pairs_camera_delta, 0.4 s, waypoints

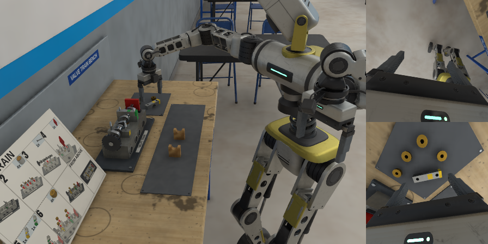R -152 -130 1593, 4 86 50, 68 -39 62, 102. L 324 53 787, 3 86 50, -46 -43 77, 110. Base. Camera 745, -4 -86 -50

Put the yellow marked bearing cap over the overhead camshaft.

R: position x=+2 y=+37 z=+21 rotation rx=+0.1 ry=+0.1 rz=+0.1 | L: position x=+0 y=+0 z=+0 | base forward=+0 left=+0 turn_left=+0.0
